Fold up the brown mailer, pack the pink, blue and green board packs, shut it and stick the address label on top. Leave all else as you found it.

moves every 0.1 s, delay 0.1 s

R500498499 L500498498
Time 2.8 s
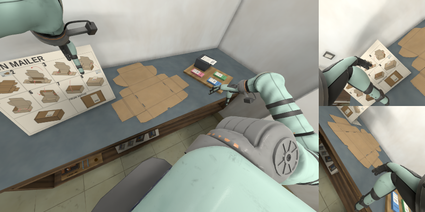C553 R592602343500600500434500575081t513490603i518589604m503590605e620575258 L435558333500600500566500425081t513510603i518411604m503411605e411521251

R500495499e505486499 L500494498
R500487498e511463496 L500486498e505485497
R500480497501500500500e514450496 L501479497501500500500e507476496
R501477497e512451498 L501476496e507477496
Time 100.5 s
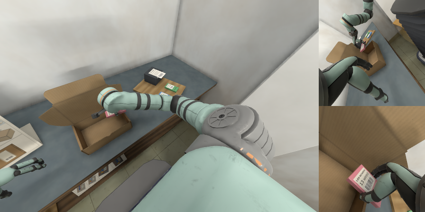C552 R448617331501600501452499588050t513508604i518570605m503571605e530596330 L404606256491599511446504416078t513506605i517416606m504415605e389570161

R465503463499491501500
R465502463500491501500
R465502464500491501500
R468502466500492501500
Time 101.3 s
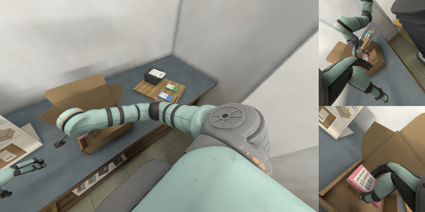C551 R425619307500600501436500577050t513508604i518570605m503571605e506595319 L404606256491599511446504416078t513506605i517416606m504415605e390570161

hold
hold
R499521502e504500503
R498543505e507503502
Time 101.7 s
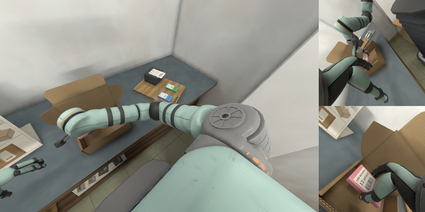C552 R425620307500600500436500577050t513508604i518570605m503571605e506595319 L404606256491599511446504416078t513506605i517416606m504415605e390570161

R499544506
R501536505
R501526502
R502518501
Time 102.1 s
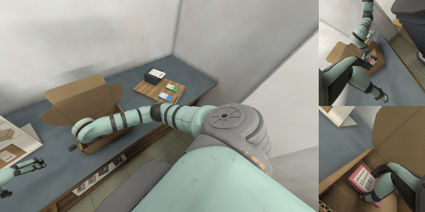C552 R424639309500600500436500577050t513508604i518570605m503571605e509597318 L404606256491599511446504416078t513506605i517416606m504415605e390570161

R502509500i499488499
hold
hold
hold
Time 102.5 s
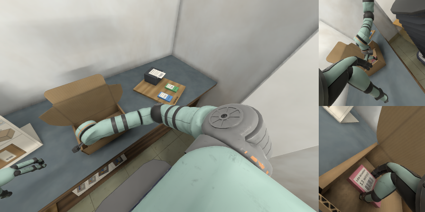C552 R424643309500600500436500577050t513508604i517570605m503571605e510598318 L404606256491599511446504416078t513506605i517416606m504415605e390570161

hold
hold
R502498500
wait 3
Rt501510500i500494500m500496500
Rt501500500i500499500m500499500
Rt500499500i500501500m500501500
Rt500499500i500502500m500502500
Rt499499500i500502500m500503500
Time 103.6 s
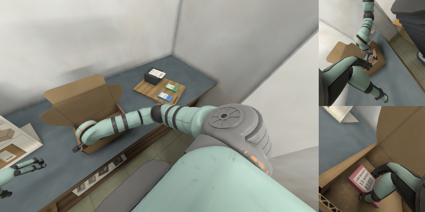C552 R424643309500600500436500577053t514506604i518571605m503572605e510598318 L404606256491599511446504416078t513506605i517416606m504415605e390570161

Rt500498500i500503500m500503500
Rt499492500i500508500m500508500
Rt500488500i500511500m500512500
Rt500490500i500510500m500509500
Rt500495500i500505500
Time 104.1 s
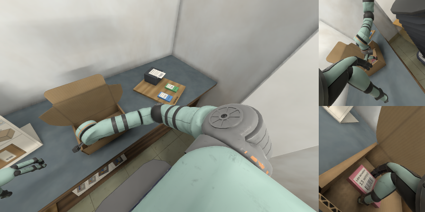C551 R424643309500600500436500577068t513499605i518579605m503580605e510598318 L404606256491599511446504416078t513506605i517416606m504415605e390570161

hold
hold
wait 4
R502489500
R503473498e497494505
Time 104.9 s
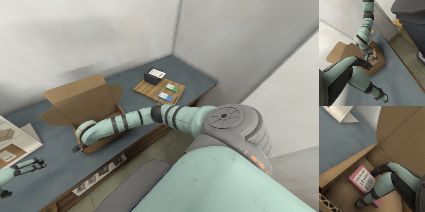C552 R424643309500600500436500577078t513494605i518584605m503584605e510598318 L404606256491599511446504416078t513506605i517416606m504415605e390570161

R505459495e496493505
R508451492e495495502
R517454498500502500500e501498503
R529464511500505499500e513502506
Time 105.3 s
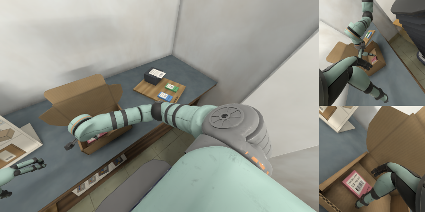C552 R426627308500600500436500577078t513494605i518584605m503584605e509596319 L404606256491599511446504416078t513506605i517416606m504415605e390570161

R537477523500507499500e524505509
R542488530500509499500e532506511
R544494533501510499500e536506512
R544496533501509499500e538504512
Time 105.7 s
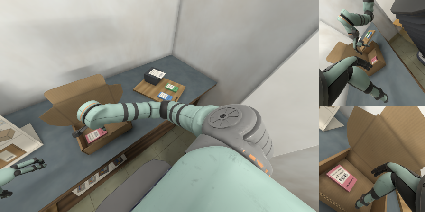C551 R441617316500600500444500583078t513494605i518584605m503584605e519598324 L404606256491599511446504416078t513506605i517416606m504415605e390570161

R544496533500509499500e539501511
R544496533500510500500e540498510
R544496534500510500500
R544496534500510499500
